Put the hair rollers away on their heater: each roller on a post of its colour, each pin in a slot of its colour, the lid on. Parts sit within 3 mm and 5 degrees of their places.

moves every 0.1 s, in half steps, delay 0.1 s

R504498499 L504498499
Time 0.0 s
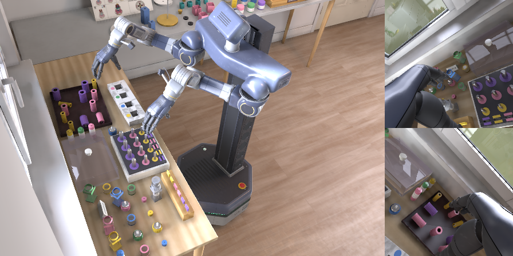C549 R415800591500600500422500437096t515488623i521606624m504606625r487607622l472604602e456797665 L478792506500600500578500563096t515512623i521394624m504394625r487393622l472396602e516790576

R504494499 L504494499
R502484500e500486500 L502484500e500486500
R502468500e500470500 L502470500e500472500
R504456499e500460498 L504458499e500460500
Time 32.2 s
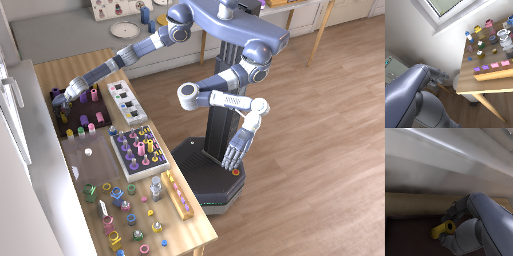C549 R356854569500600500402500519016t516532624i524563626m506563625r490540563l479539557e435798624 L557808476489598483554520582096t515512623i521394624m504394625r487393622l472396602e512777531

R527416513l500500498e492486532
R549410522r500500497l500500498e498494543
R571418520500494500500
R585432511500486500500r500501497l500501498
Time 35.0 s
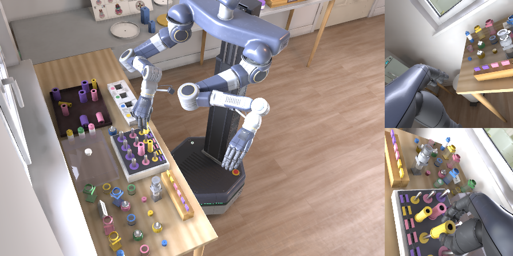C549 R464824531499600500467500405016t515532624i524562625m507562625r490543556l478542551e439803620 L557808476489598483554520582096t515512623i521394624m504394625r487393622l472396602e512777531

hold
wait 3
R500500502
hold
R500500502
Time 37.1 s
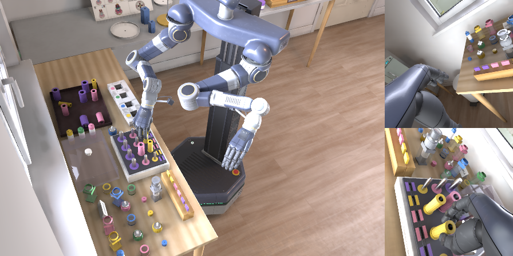C549 R464841531499600499467499405016t515532624i524562625m507562625r490543556l478542551e445810628 L557808476489598483554520582096t515512623i521394624m504394625r487393622l472396602e512777531

Rt500505499i500497499m500497499
Rt500499500i500501500m500501500
Rt500498500i500502500m500502500
Rt500497500i499503500m500503500
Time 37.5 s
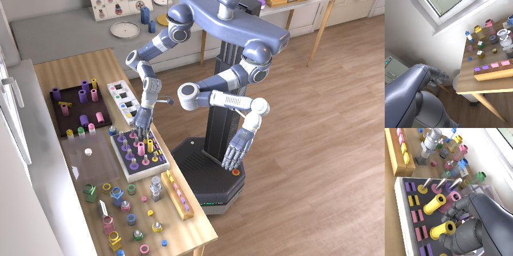C549 R464841531499600499467499405018t515530624i524563625m507563625r490543556l478542551e445810628 L557808476489598483554520582096t515512623i521394624m504394625r487393622l472396602e512777531

Rt500497500i500504500m500504500
Ri500503500
Rt500498500r500498503l500498503
Ri500501500r500498506l501497505
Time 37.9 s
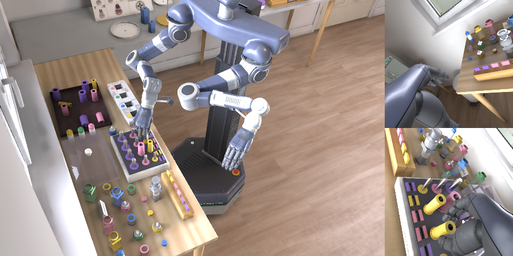C549 R464841531499600499467499405026t514527624i524567625m507567625r490543556l478542551e445810628 L557808476489598483554520582096t515512623i521394624m504394625r487393622l472396602e512777531

Rr500499504l500499503
R500494502r500500502l501499505
R496470503r500500502
R487450506500502500500t501496500i500504500m500504500l501499504
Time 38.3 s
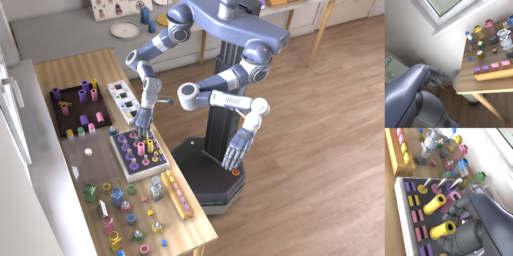C549 R463841531499600499467499405027t514526624i524568625m507568625r490541561l478540555e445810628 L557808476489598483554520582096t515512623i521394624m504394625r487393622l472396602e512777531

R457460522500510500500t501493500i500507500m500507500r500500502
R426480538500516500500r500500502e492488546
R409496545500518500500t500496500r500500502l500500501e499488559
R403502546500518500500r500500502e504492558
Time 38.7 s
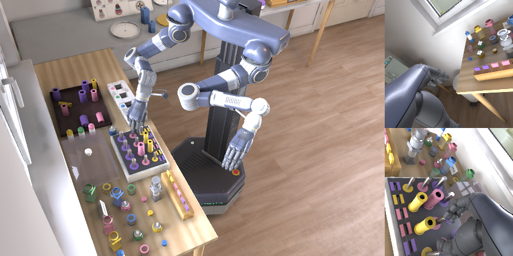C549 R454833535499600499461499408039t515520624i524574625m507574625r490541564l479539559e443807632 L557808476489598483554520582096t515512623i521394624m504394625r487393622l472396602e512777531

R405506546500518500500e508494553
R407506545500518500500r500499501
R407504545500518500500
R405504546500520500500
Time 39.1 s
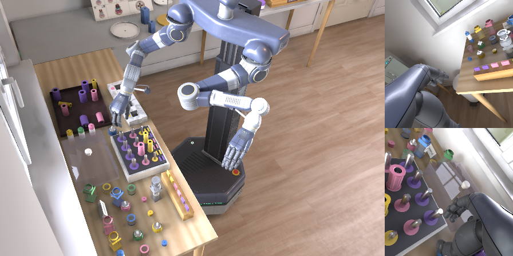C549 R433834545500600499449499414041t515519624i524575625m507575625r490541565l479539560e444806644 L557808476489598483554520582096t515512623i521394624m504394625r487393622l472396602e512777531

R405504546500520500500e501488526
R407504545500518502500e496484523
R407504547500518502500e495486517
R405504546500518500500e494486511
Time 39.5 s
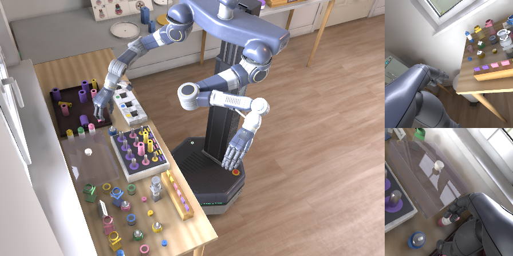C549 R412835555500600499437500422041t515519624i524575625m507575625r490540566l479539560e445804651 L557808476489598483554520582096t515512623i521394624m504394625r487393622l472396602e512777531

R407504545500518500500e491484506
R407502545500520502500e489484504
R407504545500520502500e486484499
R409504545500518500500e483482495
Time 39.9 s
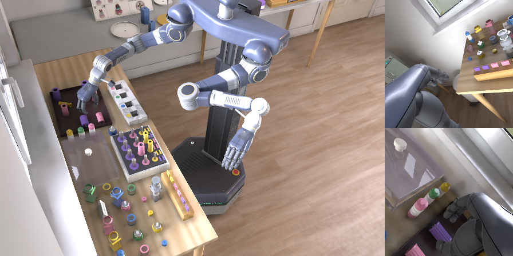C549 R390837565500600500427500432041t515519624i524575625m507575625r490540566l479539560e444800653 L557808476489598483554520582096t515512623i521394624m504394625r487393622l472396602e512777531

R407504545500518500500e482480491
R407502545500518502500e479480485
R408504543500518502500e476478482
R414508542500518502500e476478478
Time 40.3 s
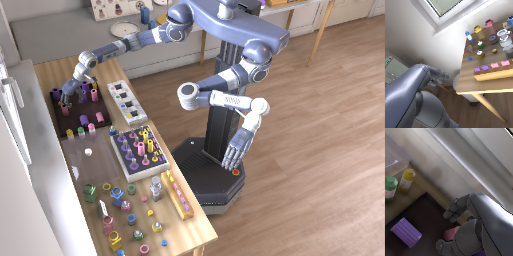C549 R369838575501600500418500443041t515519624i524575625m507575625r490540566l479539560e440796651 L557808476489598483554520582096t515512623i521394624m504394625r487393622l472396602e512777531

R438520529500514502500
R468532516500508502500
R489524508
hold
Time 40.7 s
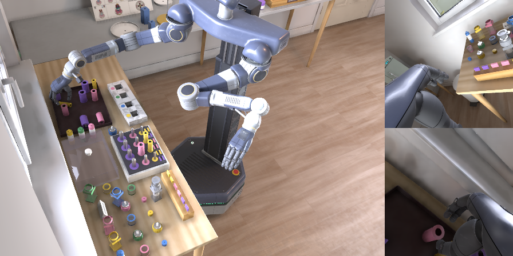C549 R355843582500600500413500451041t515519624i524575625m507575625r490540566l479539560e436794647 L556808476489598483554520582096t515512623i521394624m504394625r487393622l472396602e512777531

hold
hold
hold
hold
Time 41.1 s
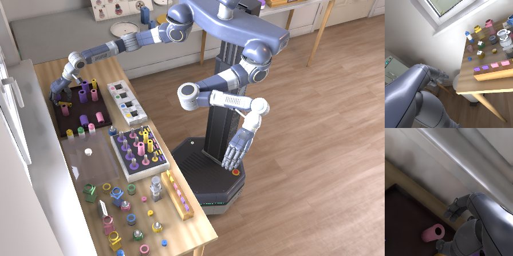C549 R354844582500600500413500452041t515519624i524575625m507575625r490540566l479539560e437794647 L557808476489598483554520582096t515512623i521394624m504394625r487393622l472396602e512777531

R504498499
R506496497
hold
hold
hold
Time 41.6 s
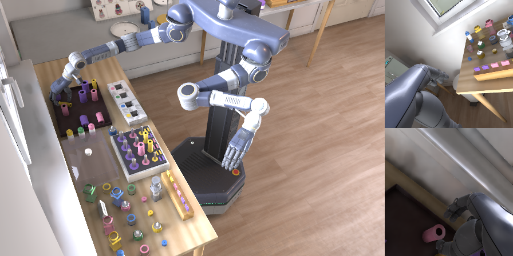C549 R355844582500600500413500452041t515519624i524575625m507575625r490540566l479539560e437794647 L557808476489598483554520582096t515512623i521394624m504394625r487393622l472396602e512777531

R502520500
R502540500
R504548499
R502540502
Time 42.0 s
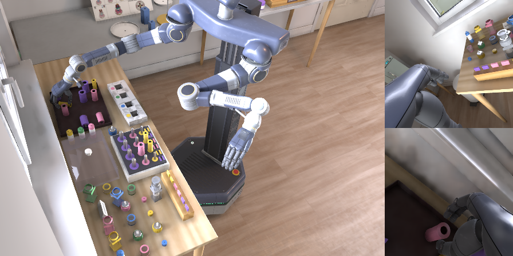C549 R355849582500600500413500452041t515519624i524575625m507575625r490540566l479539560e437796646 L557808476489598483554520582096t515512623i521394624m504394625r487393622l472396602e512777531

R504524501
hold
hold
R502496500t500504500i500496500m500496500
Rt500512500i500488500m500488500
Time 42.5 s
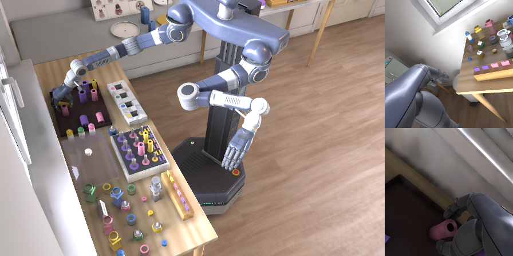C549 R355854582500600500413500452041t515519624i524575625m507575625r490540566l479539560e438798645 L557808476489598483554520582096t515512623i521394624m504394625r487393622l472396602e512777531

Rt500512500i500488500m500488500
Rt500505499i500498499m500497499l500500499
Rt501511496i499497498m499496497r500501498l500500498
Rt502519494i499494498m499493496r500500497l501500497
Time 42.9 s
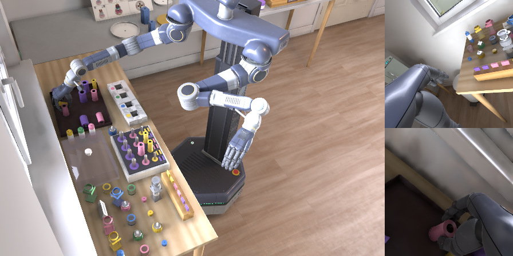C549 R355854582500600500413500452026t515526625i524566626m507567626r490540566l479539560e438798645 L557808476489598483554520582096t515512623i521394624m504394625r487393622l472396602e512777531

R502492500i499492498m499491497r500500497
R504468499t501517495i499491498m500490497r500500497l501501497
R508438499r500500497e490476514
R521416492500496500500r500500497l501501498e487470521
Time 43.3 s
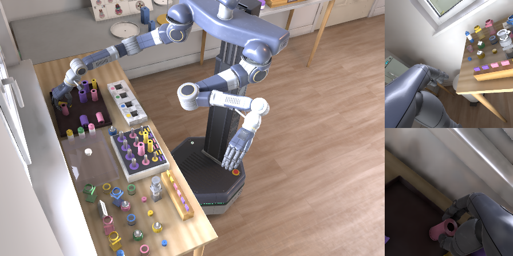C549 R355852582500600500413500452023t516529624i524566625m506567625r490540562l479539556e438797645 L556808476489598483554520582096t515512623i521394624m504394625r487393622l472396602e512777531

R539408481500492500500r500500497l500500498
R561422467500488500500
R580442457500484500500r500501497l500500498
R590464449500480498500e505502507
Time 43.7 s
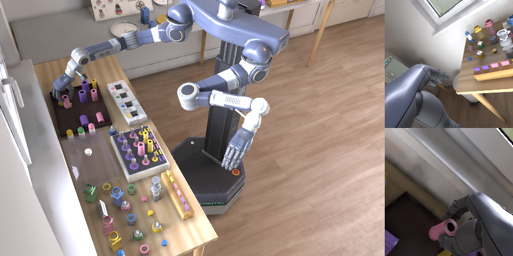C549 R363834578499600500415499447023t515529624i524566625m506567625r490540559l479540554e437793650 L557808476489598483554520582096t515512623i521394624m504394625r487393622l472396602e512777531

R594478448500480498500e505504503
R598484446500480500500t500517495r499501499l500501499e504508497
R598484446500480500500e501508492
R598482446500478498500e498506486
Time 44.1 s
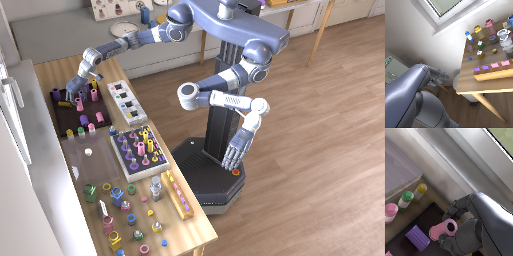C549 R383828566499600500424499435023t515529624i524566625m506567625r490541557l479540552e439795651 L557808476489598483554520582096t515512623i521394624m504394625r487393622l472396602e512777531

R598482446500478498500r500501499l500501499e494504481
R598484448500480500500e492500477
R596484448500480500500
R596482446500480500500
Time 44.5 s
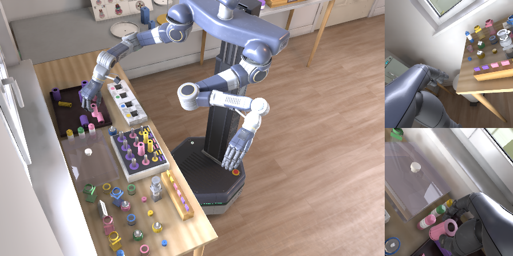C549 R404825554500600500435500424023t514529624i524566625m506567625r490542556l478542551e438796648 L557808476489598483554520582096t515512623i521394624m504394625r487393622l472396602e512777531

R596482446500480498500
R596484448500480498500e484494454
R596484448500480500500e483490448
R596482448500480500500e485490440
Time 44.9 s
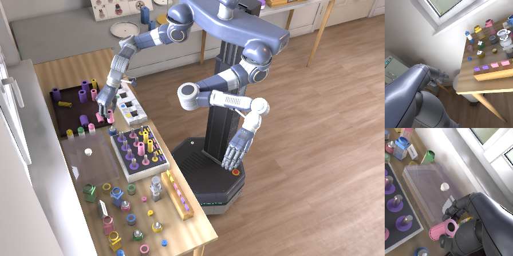C549 R424821542500600500448500415023t514529624i524566625m506567625r490542556l478542551e435796640 L557808476489598483554520582096t515512623i521394624m504394625r487393622l472396602e512777531

R596482448500480500500e486490433
R596488446500480500500e490490431
R590498449500480500500e498494431
R563520466500486500500e507508458
